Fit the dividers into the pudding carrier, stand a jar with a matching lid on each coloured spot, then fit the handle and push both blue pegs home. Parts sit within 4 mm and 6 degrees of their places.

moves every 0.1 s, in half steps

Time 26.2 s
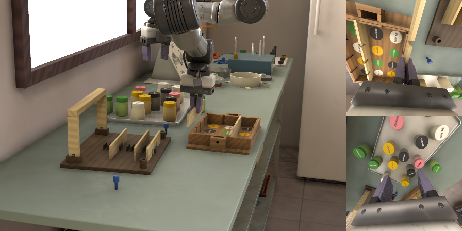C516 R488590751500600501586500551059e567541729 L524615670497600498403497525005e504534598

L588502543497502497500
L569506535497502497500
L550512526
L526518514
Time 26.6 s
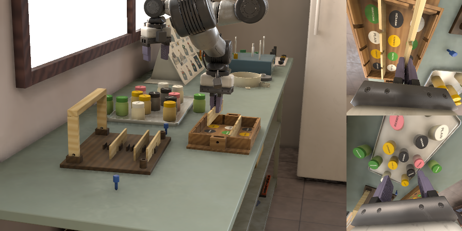C516 R488590751500600501586500551059e567541729 L537617677498600496403499526005e514535608

L512518505499500498500
L502512501
hold
hold
hold
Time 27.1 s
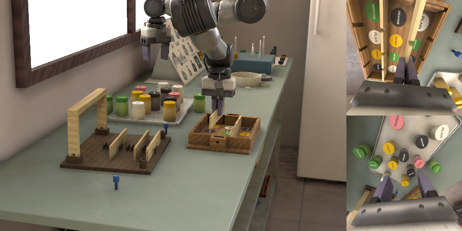C516 R488590751500600500586500551059e567541729 L538619678499600496403500526005e515536610

hold
L500502500
L502506499
L502508501
L501510502
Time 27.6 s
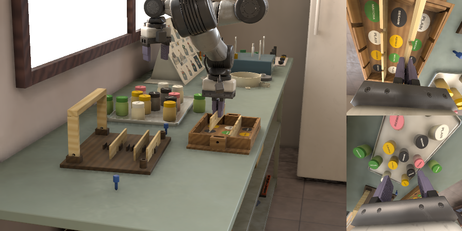C516 R488590751500600500586500551059e567541729 L538620678499600496403500526005e515536611

L501512502
L501512502
L501510504
L501510504
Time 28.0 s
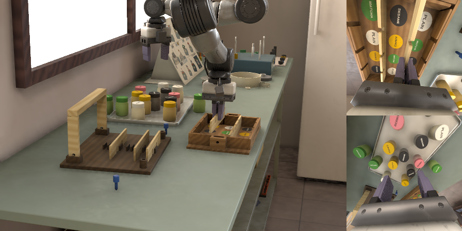C516 R488590751500600500586500551059e567541729 L538622678499600496403500526005e515536613

L500510500502500499500
L499510498506500498500
L499510498506500498500
L499510498504500499500
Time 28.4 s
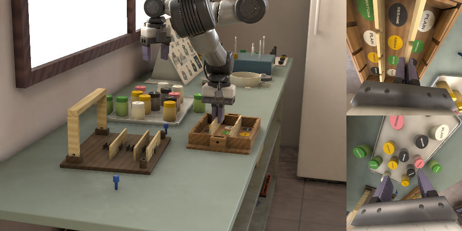C516 R488590751500600500586500551059e567541729 L538624678500600499403500526005e514536613

L499510498
L499512498
L500512500
L500510500
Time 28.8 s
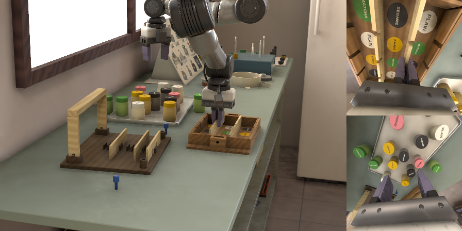C516 R488590751500600500586500551059e567541729 L538627678500600499403500526005e514537614

L500510500
L500512500
L500512500
L500510500
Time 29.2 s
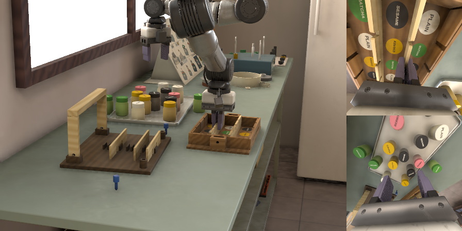C516 R488590751500600500586500551059e567541729 L538629678500600499403500526005e514537615

L500510500
L500508500
L500500500500500500500
hold
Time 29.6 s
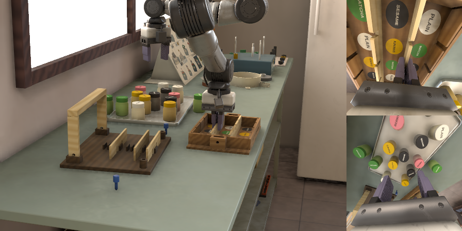C516 R488590751500600500586500551059e567541729 L538630678500600500403500526005e514537615

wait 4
L500500500500500500517
hold
hold
hold
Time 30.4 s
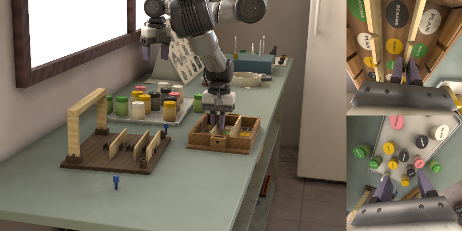C516 R488590751500600500586500551059e567541729 L538630678500600500403500526017e514537615

hold
hold
hold
L498492501
L498482501
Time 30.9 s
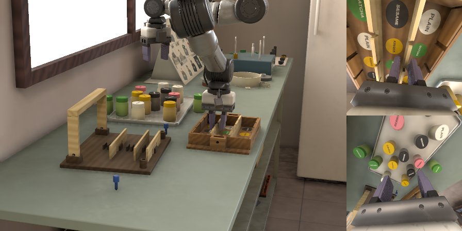C516 R488590751500600500586500551059e567541729 L538630678500600500403500526022e514537615

L497468497
L494456491
L477460477
L459476461498498501500
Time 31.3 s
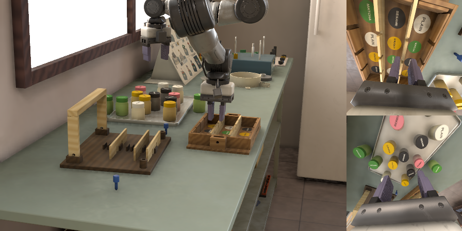C516 R488590751500600500586500551059e567541729 L536621676500600500403500526022e513536608

L440488446498496501500
L431492435500496500500
L427494428
L425494429500496500500
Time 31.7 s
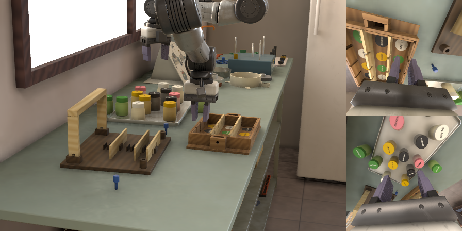C516 R488590751500600500586500551059e567541729 L522619662500600499403500524022e504532594

L426494431500496500500
L426494431500496500500e440470439
L425494429500496500500e438466444
L425496429501496502500e443464447
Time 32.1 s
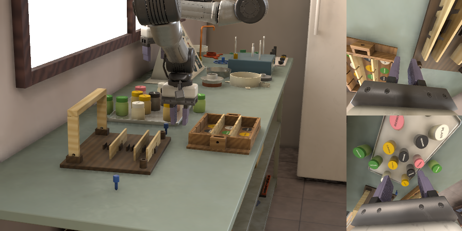C516 R488590751500600500586500551059e567541729 L506618647500600500402500521022e492526581

L430496432500496500500
L436496438500496500500
L446502452
L464514466500498500500
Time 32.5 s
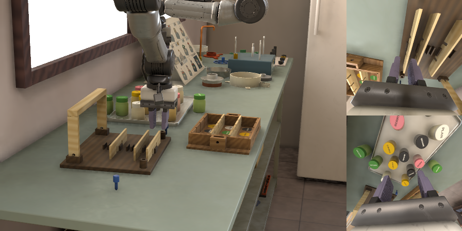C516 R488590750500600500586500551059e567541729 L493617634500600500402500518022e482519572

L481520482
L494520493
L499514498
L500506500
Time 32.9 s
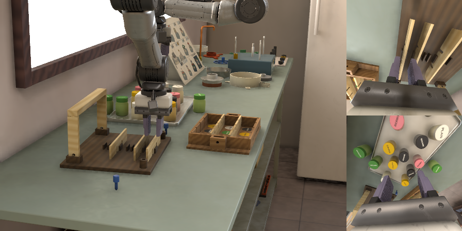C516 R488590751500600500586500551059e567541729 L490621631500600500402500517022e481519573

hold
hold
hold
L500510500
L500520500
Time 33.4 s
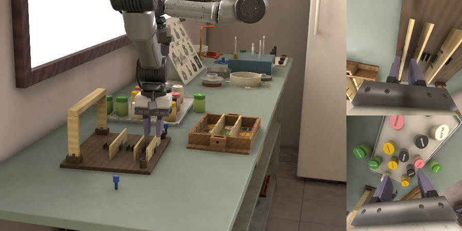C516 R488590751500600500586500551059e567541729 L490621631500600500402500518022e481519573

L502530501
L502534501
L500528500
L500516500
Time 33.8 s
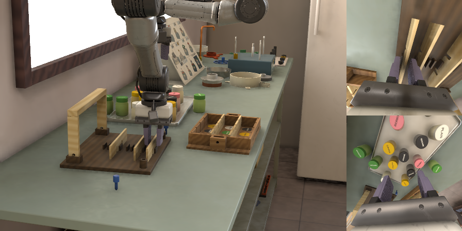C516 R488590751500600500586500551059e567541729 L491628632500600500402500518022e482522577

hold
hold
L498500501500500500478
hold
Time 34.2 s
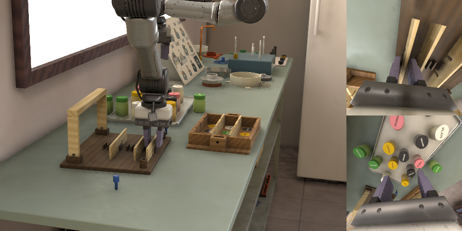C516 R488590751500600500586500551059e567541729 L490629632500600500402500518022e482523577

hold
hold
hold
hold
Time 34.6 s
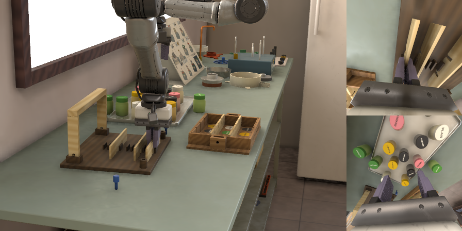C516 R488590751500600500586500551059e567541729 L490629632500600500402500518005e482523577

L500498500
L500490500
L502478499
L502458499500502500500
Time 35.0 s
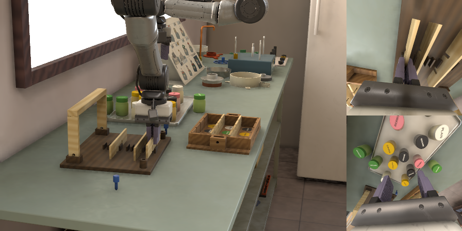C516 R488590751500600500586500551059e567541729 L490627632500600500402500518005e482522576

L505444503500506500500
L519452518500516500500
L533472533500526500500
L543486545500534500500
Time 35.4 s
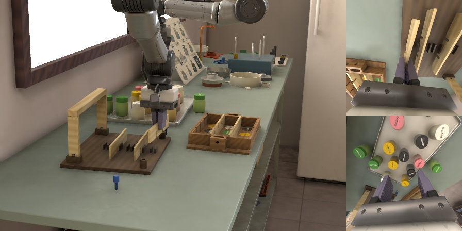C516 R488590750500600500586500551059e567541729 L494617635500600500404500528005e481519573

L545494546498538501500
L547496545498538501500
L547498545500536500500
L547498545500536500500
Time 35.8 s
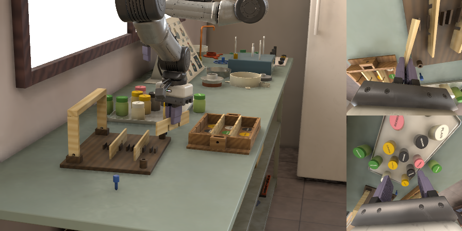C516 R488590751500600501586500551059e567541729 L505616646499600499418500557005e484525580

L547498545498538501500
L547496545498538501500
L545496546500538500500
L545496544500538500500
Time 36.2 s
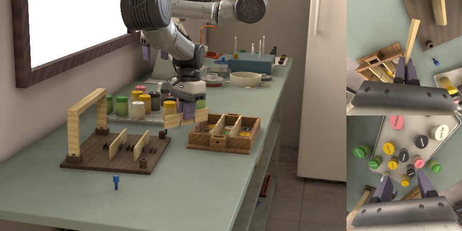C516 R488590751500600501586500551059e567541729 L515616656498600499437500578005e487531589

L547496544500536500500
L547496545499536502500
L547498545499538502500
L545498546500538500500
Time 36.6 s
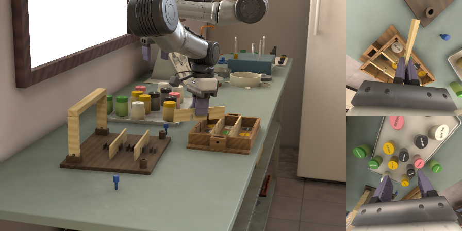C516 R488590751500600501586500551059e567541729 L525615666497600499461500592005e490536599

L545496546500538500500
L545496546500538500500
L547496545500536500500
L547496545500536500500
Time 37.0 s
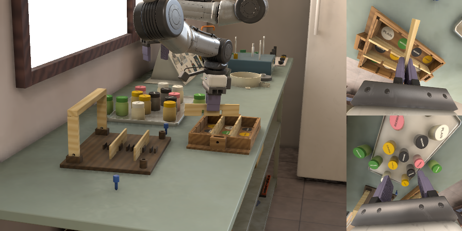C516 R488590751500600501586500551059e567541729 L535614676496600500488500599005e493540611

L545496546501538502500
L545498546501538502500e515510564
L545498544500536500500e515508564
L540508541500532500500
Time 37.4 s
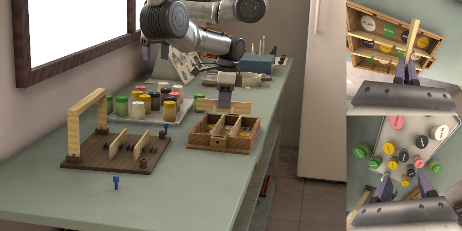C516 R488590751500600501586500551059e567541729 L545614686495600501516500599005e497542624

L533518533500528500500
L522524519500516500500
L508522506500506500500
L502512499
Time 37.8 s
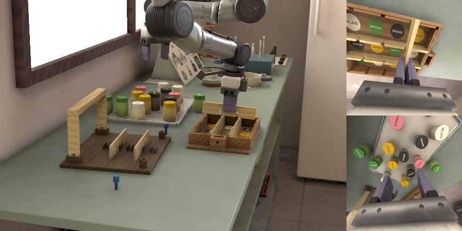C516 R488590751500600501586500551059e567541729 L548619689495600501526500596005e500542632

hold
L500500500
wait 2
L500502500
L502506499
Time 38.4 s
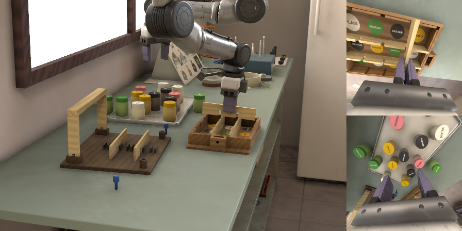C516 R488590751500600500586500551059e567541729 L548619689495600502526500597005e500542632

L504510501
L504510501
L502510501
L504510499
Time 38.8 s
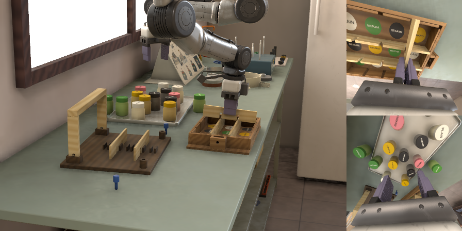C516 R488590751500600500586500551059e567541729 L549621690495600502526500596005e501542633

L504510499
L502512499
L500512500499500498500
L498510501498500492500
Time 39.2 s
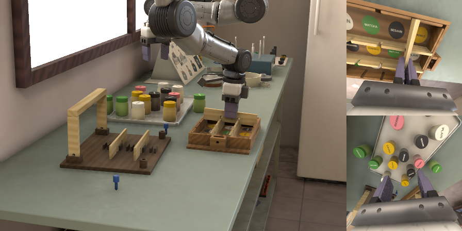C516 R488590751500600500586500551059e567541729 L549624689495600501526500597005e502542634

L496508501497500490500
L496510501
L498512501
L500512500
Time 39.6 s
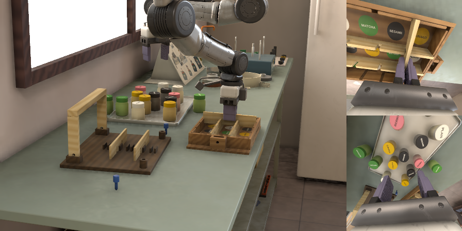C516 R488590751500600500586500551059e567541729 L549626690500600500526500597005e501542635

L500512500
L500500500
hold
L500494500
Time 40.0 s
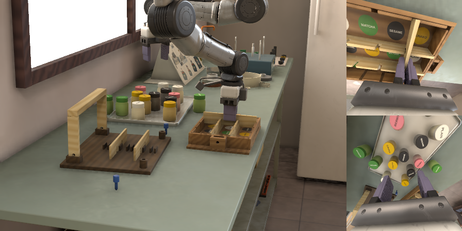C516 R488590751500600500586500551059e567541729 L549626689499600500526500597005e501542635

hold
hold
hold
L499492498
L498482499501500502500
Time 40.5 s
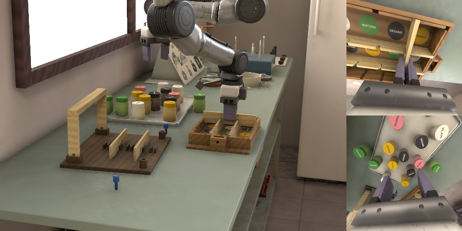C516 R488590751500600500586500551059e567541729 L549625689499600500526500597005e501542634

L498476499501500504500
L498474501502500506500
L498476501
L498480501501500504500
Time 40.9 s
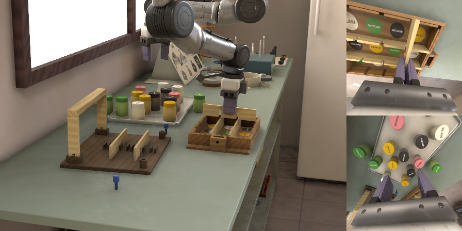C516 R488590751500600500586500551059e567541729 L548619689496600501526500597005e500542632

L499488498
hold
hold
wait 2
L501504502
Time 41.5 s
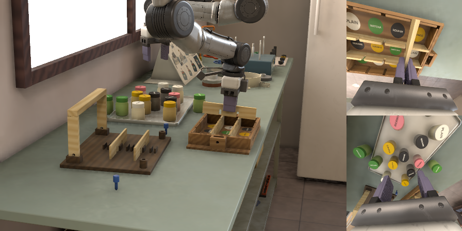C516 R488590751500600500586500551059e567541729 L548618689495600501526500597005e500542632

L501508502
L501510502
L500510500
L502510499
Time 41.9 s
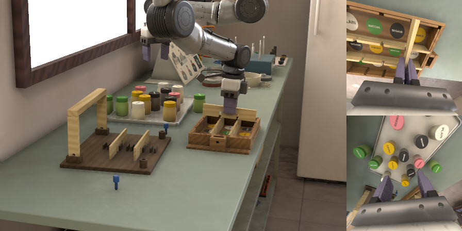C516 R488590751500600500586500551059e567541729 L548620689495600501526500597005e501542632

L504510499
L506510498
L504510499
L500512500499500498500
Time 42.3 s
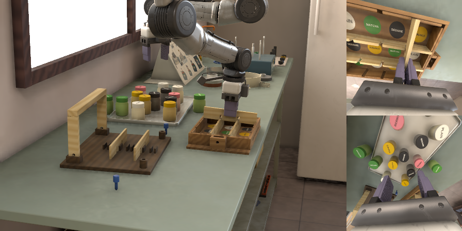C516 R488590751500600500586500551059e567541729 L549623689495600501526500597005e502542633

L498510501498500492500
L496510501497500490500
L496510501
L498512501
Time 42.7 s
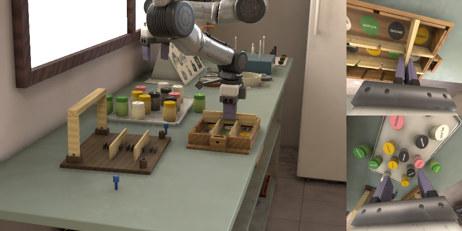C516 R488590751500600500586500551059e567541729 L549625689500600500526500597005e501542634

L500512500
L500512500
L500510500
L500510500
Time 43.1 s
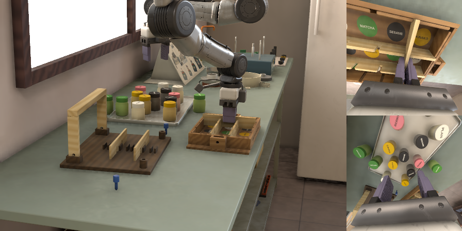C516 R488590751500600500586500551059e567541729 L549628689500600500526500597005e502542635

L500512500
L500512500
L500510500
L500510500
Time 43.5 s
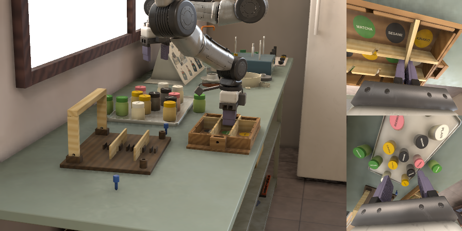C516 R488590751500600500586500551059e567541729 L549630689500600500526500597005e502542636

hold
L500500500
hold
hold
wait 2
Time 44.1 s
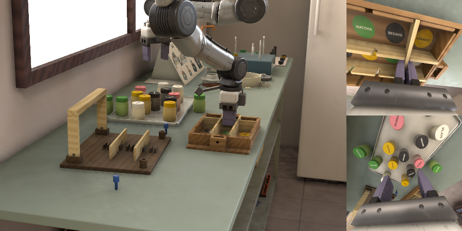C516 R488590751500600500586500551059e567541729 L549630689500600500526500597005e502542637

hold
L500500500500500500517
hold
hold
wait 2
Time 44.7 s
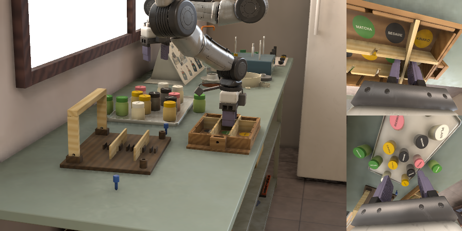C516 R488590751500600500586500551059e567541729 L549630689500600500526500597022e502542637

hold
L500496500
L500488500
L499476498
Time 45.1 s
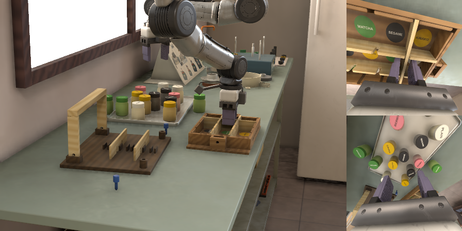C516 R488590751500600500586500551059e567541729 L549628689500600500526500597022e502542636

L497460495500502500500
L487452489500508500500
L469464475498520501500
L452482461498530501500
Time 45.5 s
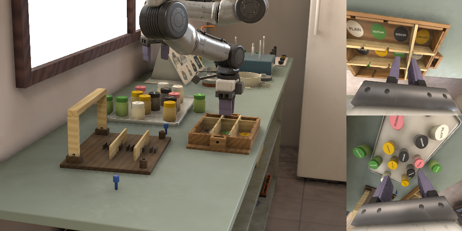C516 R488590751500600500586500551059e567541729 L544620686500600500535500593022e496542630

L442492453500536500500
L439496450500538500500
L440498452500538500500
L442498453500536500500
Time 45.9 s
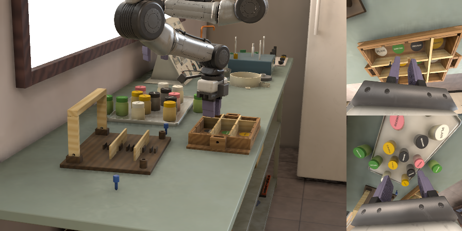C516 R488590751500600500586500551059e567541729 L532619675500600500560500580022e481542622

L442498451500536500500
L442498451500536500500
L440498452500538500500
L442498451500538500500
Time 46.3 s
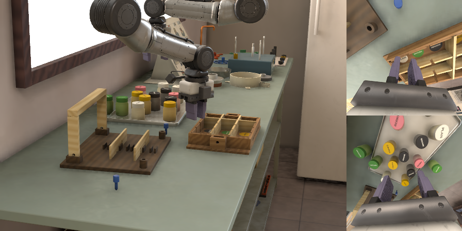C516 R488590751500600500586500551059e567541729 L519618664500600500580500560022e466538615

L442498451498536501500
L442498451498536501500
L442498453500536500500
L442498451499538498500
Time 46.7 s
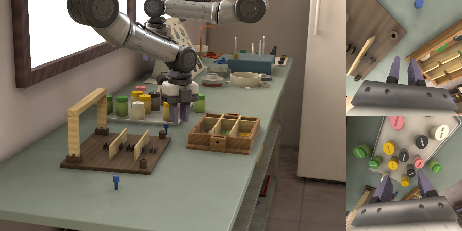C516 R488590751500600500586500551059e567541729 L507618654500600500593500536022e453532610

L442498451500538500500
L442496451500536500500
L442496451500536500500
L442498451500536500500
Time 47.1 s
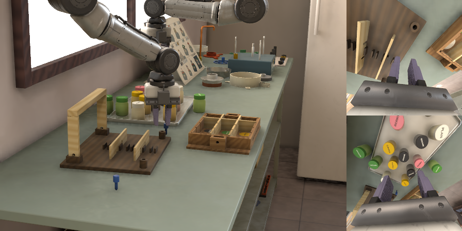C516 R488590751500600500586500551059e567541729 L494617643500600500600500509022e441524605

L442498453500536500500
L445500455500536500500e465464476
L453508463500530500500e481472474
L468516471500522500500e492486484
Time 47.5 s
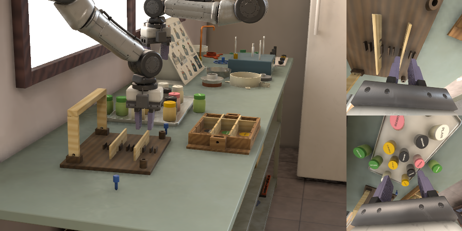C516 R488590750500600500586500551059e567541729 L483618634500600500599500485022e434517600

L484522486e499498498
L495520495e503506505
L500512500e503506505
Le502502501
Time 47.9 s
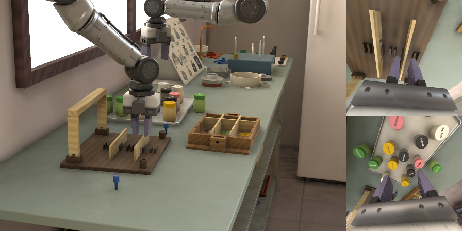C516 R488590751500600500586500551059e567541729 L482621633500600500598500482022e434517600

hold
hold
hold
L500508500
L500520500
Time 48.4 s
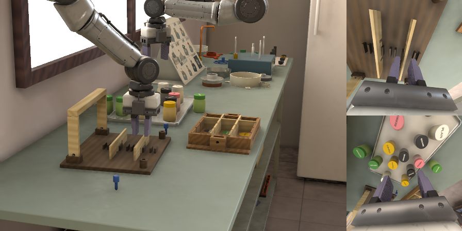C516 R488590751500600500586500551059e567541729 L482622633500600500598500483022e434518600

L502530501
L502534501
L500528500
L499516498
